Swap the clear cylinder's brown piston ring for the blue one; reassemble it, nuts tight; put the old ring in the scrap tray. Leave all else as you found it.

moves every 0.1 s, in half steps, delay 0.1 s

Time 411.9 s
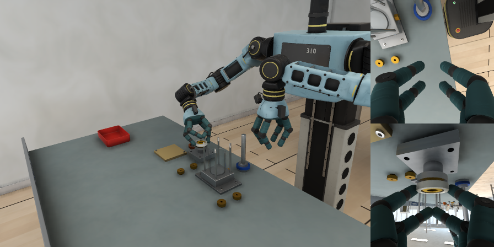C522 R509611489524562425595500531042t519472630i519530631m481507624r481494624e539581594 L560592439500600500595500531023t518519631i519481631m481481631r481519631e623549398

R519444487t500504499i500492498m500514504r500486504
R540436472t500503500i500494499m500511503r500489503
R564436455t500502500i500496499m500509502r500491502
R581438441t500501500i500497499m500507501r500493501
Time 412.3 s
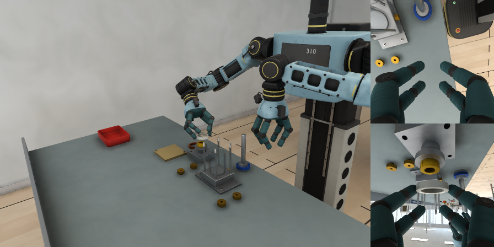C522 R512602488524562425595500531044t519471631i519530631m481521629r481479629e537580594 L560592439500600500595500531023t518519631i519481631m481481631r481519631e623549398

R591440435i500498500
R595442432t500503500i500495500m500501500r500499500
R593450436t500506499i500490499m500494499r500506499
R589462439t500510498i500483496m500488497r500512497
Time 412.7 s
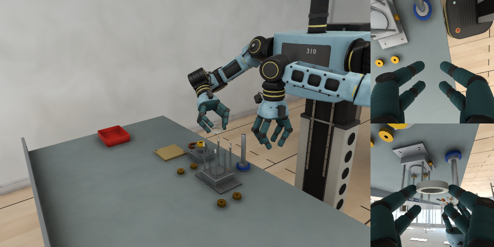C522 R525593477524562425595500530045t519470631i519531631m481527630r481473630e534580589 L560592438500600500595500531023t518519631i519481631m481481631r481519631e623549398

R583476442t500511498i500483496m500488497r500512497
R577488446t500511498m500492498r500508498
R565498456t500509499i500488498m500500501r500500501
R549502468t500507499i500491499m500505502r500495502
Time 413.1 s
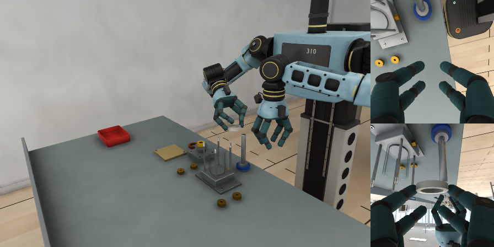C522 R539588468524562425595500530043t519471631i519530631m481516628r481484628e532584579 L560592438500600500595500531023t518519631i519481631m481481631r481519631e623549398

R531504482t500505499i500493499m500507502r500493502
Ri500493499m500507502r500493502
Rt500503500i500494499m500506501r500494501
Ri500495499
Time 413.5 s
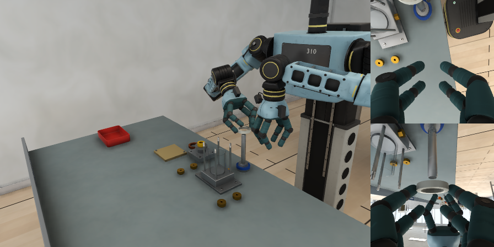C522 R545588463524562425595500531044t519471631i519531631m481522630r481479630e532586574 L560592438500600500595500531023t518519631i519481631m481481631r481519631e623549398

Rt500503500m500503500r500497500
Ri500496499m500503500r500497500
R501504503
R501514503
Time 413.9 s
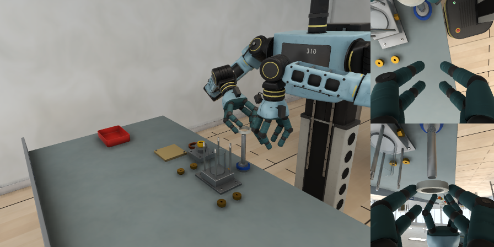C522 R545588463524562425595500531044t519470631i519531631m481526630r481474630e533586574 L560592438500600500595500531023t518519631i519481631m481481631r481519631e623549398

R501524503i500494499m500499500r500501500
R501528503t500505499i500491499m500496500r500504500
R502534501t500506499i500490499m500495500
R502542501i500491499
